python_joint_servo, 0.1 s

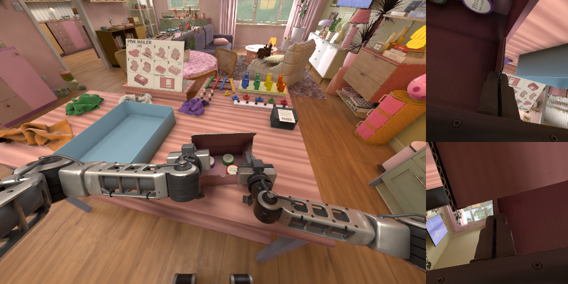R joints 29 42 -77 120 -40 -74 93, 460 -133 907, 97 1 -22, 0 100 4, 2. L joints 57 28 -89 126 -2 -101 92, 443 71 953, 86 6 -51, -9 100 -2, 2. Torso joints 441. Base. Head 0 45. Camera 121 0 1316, 71 0 -71, 0 -100 0
right.servo_j([0.515, 0.731, -1.347, 2.087, -0.700, -1.284, 1.625])
right.gripper.move(0.002)
left.servo_j([0.988, 0.494, -1.547, 2.195, -0.035, -1.764, 1.610])
left.gripper.move(0.002)
torso.move(0.441)
base.move(0.000, 0.000, 0.000)
head.move(0.001, 0.787)

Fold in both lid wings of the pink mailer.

right.servo_j([0.499, 0.724, -1.355, 2.071, -0.748, -1.293, 1.641])
right.gripper.move(0.000)
left.servo_j([0.974, 0.494, -1.570, 2.200, -0.077, -1.769, 1.624])
left.gripper.move(0.020)
head.move(0.002, 0.787)
